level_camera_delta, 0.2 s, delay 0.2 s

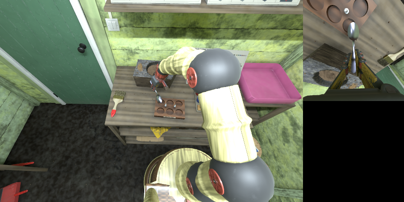R 25 774 565, -16 96 23, -84 -1 -54, 10. Base. Head 2 60. Camera 1719, 0 86 50, 100 0 0

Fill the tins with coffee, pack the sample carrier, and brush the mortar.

R512510502519495510490 B500500500
